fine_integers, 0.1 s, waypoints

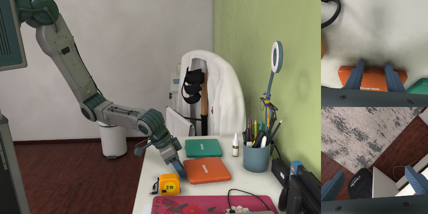R 725 -240 192, 0 0 -100, 0 100 0, 110. L 547 452 18, 26 36 -90, -81 59 0, 37. Camera 1123 -128 515, -72 63 -31, 67 74 -6
72465,-24010,19176,0,-31393,25,11000,54663,45221,1796,-12288,24306,2889,3675

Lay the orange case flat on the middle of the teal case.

72388,-24012,19226,-1,-31405,18,11000,55252,46052,1551,-12298,24274,2902,3675
